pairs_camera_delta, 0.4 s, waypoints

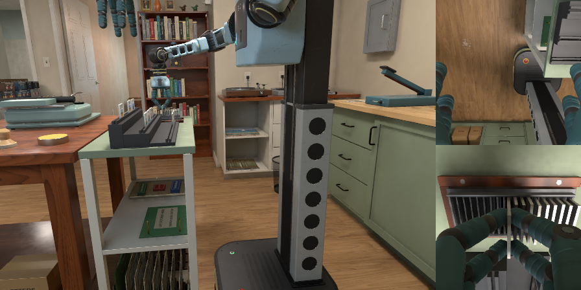R -252 -176 1294, 4 97 22, 99 -6 11, 0, tips 19 -5 130, 19 7 131, -19 7 131, -19 -6 131. L -218 -263 632, 3 97 24, -10 -24 97, 112, tips 19 66 131, 19 -66 131, -19 -66 131, -19 66 131. Base. Camera 1005, -2 -97 -24

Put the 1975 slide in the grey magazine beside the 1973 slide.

R: position x=+0 y=+3 z=+1 rotation rx=+0.0 ry=+0.0 rz=+0.1 thumb thumb_x=+0 thumb_y=-2 thumb_z=+0 index index_x=+0 index_y=+1 index_z=+0 middle middle_x=+0 middle_y=+1 middle_z=+0 ring ring_x=+0 ring_y=-2 ring_z=+0 | L: position x=+0 y=+0 z=+0 | base forward=+0 left=+0 turn_left=+0.0
